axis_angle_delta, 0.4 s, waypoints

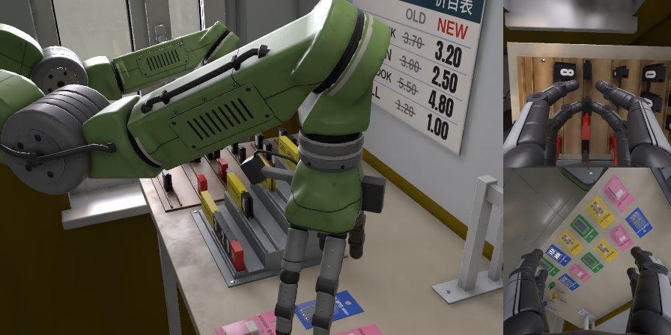R 337 -491 1051, 0 0 -100, 83 56 0, 126, tips 18 -74 147, 18 74 147, -18 74 147, -18 -74 147. L 571 172 909, 7 28 -96, 97 -22 0, 23, tips 19 19 147, 18 -19 146, -18 -12 145, -18 13 145. Base. Camera 30 -833 1429, 48 75 -46, 84 -55 -2

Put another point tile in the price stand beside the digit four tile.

right middle: 0.0 0.0 0.0
left position: -1.4 -4.6 6.6; rotation: 0.40 0.89 0.20 0.2; gripper: 2.3; thumb: 0.0 0.0 0.0; index: 0.0 0.0 0.0; middle: 0.0 1.6 -0.8; ring: 0.0 -1.6 -0.8
base: 0.0 0.0 0.0
